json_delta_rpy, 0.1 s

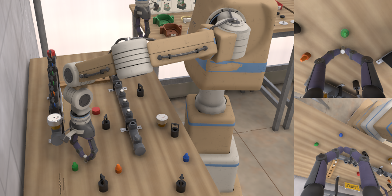R 289 -267 180, 0 0 -100, -61 79 0, 0, tips 0 -6 145, 0 8 146. L 457 331 28, 0 0 -100, 86 -50 0, 10, tips 0 13 146, 0 -14 147. Base. Camera 239 1190 840, 2 -83 -56, -100 -2 1

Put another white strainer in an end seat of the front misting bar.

{"left": {"position": {"x": -0.3, "y": -0.3, "z": 8.4}, "grip": 0.00, "index": {"index_x": 0.0, "index_y": 0.9, "index_z": -1.2}}}
